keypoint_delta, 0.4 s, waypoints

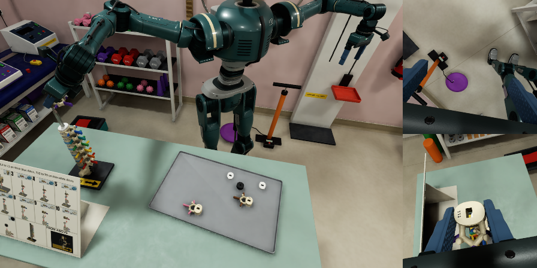R -456 420 568, -70 70 11, 16 0 99, 38. L 732 474 1015, 0 100 -1, -87 0 -49, 110. Base. Camera 840, 2 70 71, 100 -2 0

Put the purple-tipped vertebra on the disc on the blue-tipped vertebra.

R479507511501500502497501490 L500500500 B500500500
